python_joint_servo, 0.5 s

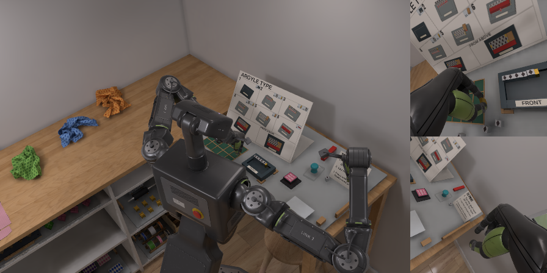R joints 119 99 -83 122 -81 86 -170, 337 -404 317, 0 0 -100, 97 25 0, 6, tips 15 32 125, 15 62 126, 6 44 74, -10 40 66, -21 39 59. L joints 107 33 -126 127 -133 72 -64, 428 124 89, -1 0 -100, -99 -16 1, 2, tips 15 -34 124, 16 -57 126, 7 -45 64, -10 -42 57, -22 -41 52. Torso joints 456. Base. Camera -663 -673 1438, 55 50 -67, 59 -80 -11
right.servo_j([2.082, 1.732, -1.451, 2.123, -1.418, 1.505, -2.959])
right.gripper.move(0.006)
right.move_thumb(0.015, 0.032, 0.125)
right.move_index(0.015, 0.062, 0.126)
right.move_middle(0.006, 0.044, 0.074)
right.move_ring(-0.010, 0.040, 0.066)
right.move_little(-0.021, 0.039, 0.059)
left.servo_j([1.864, 0.571, -2.204, 2.216, -2.314, 1.256, -1.117])
left.gripper.move(0.002)
left.move_thumb(0.015, -0.034, 0.124)
left.move_index(0.016, -0.057, 0.126)
left.move_middle(0.007, -0.045, 0.064)
left.move_ring(-0.010, -0.042, 0.057)
left.move_little(-0.022, -0.041, 0.052)
torso.move(0.456)
base.move(0.000, 0.000, 0.000)

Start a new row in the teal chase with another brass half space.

right.servo_j([2.081, 1.733, -1.452, 2.125, -1.419, 1.503, -2.959])
right.move_thumb(0.015, 0.031, 0.125)
left.servo_j([1.854, 0.527, -2.211, 2.149, -2.386, 0.987, -1.407])
left.gripper.move(0.000)
left.move_thumb(0.016, -0.041, 0.122)
left.move_index(0.017, -0.049, 0.124)
left.move_ring(-0.010, -0.041, 0.058)
left.move_little(-0.021, -0.040, 0.052)
